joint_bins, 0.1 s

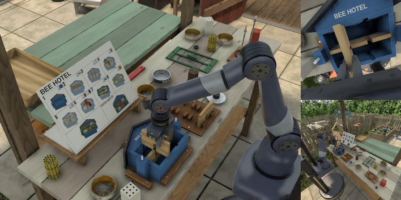R joints -30 32 84 -1 64 33, 459 225 141, 1 -1 -100, -5 -100 1, 11. Torso joints 509. Base. Camera 36 963 1139, 39 -62 -67, -85 -53 0

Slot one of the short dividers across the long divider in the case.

128 130 130 128 124 128 15 128 128 128 128
